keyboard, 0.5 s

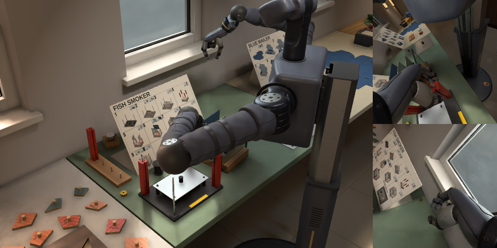R 109 729 1760, 0 100 0, -98 0 18, 22, tips 15 28 125, 24 65 125, 6 66 126, -10 40 66, -22 39 60. L 100 907 1240, 10 99 -13, -71 -2 -70, 36, tips 14 -21 125, 24 -72 125, 6 -72 125, -10 -41 63, -22 -40 57. Base. Camera 1062, -1 53 85, 100 1 0

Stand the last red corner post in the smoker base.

L> r9 ring 0 0 2 little 0 0 1
